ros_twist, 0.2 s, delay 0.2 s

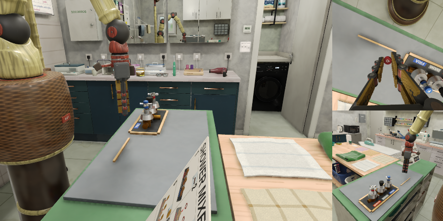R 500 -67 1043, 0 -1 -100, -44 90 -1, 20. Base. Camera 778 -817 1307, -14 93 -33, 99 14 -2

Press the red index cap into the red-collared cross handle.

twist: {linear: {x: 0.017, y: 0.148, z: 0.029}, angular: {x: -0.04, y: -0.01, z: 0.68}}
gripper: {position: 0.014}
cmd_vel: {linear: {x: 0.000, y: 0.000}, angular: {z: 0.00}}
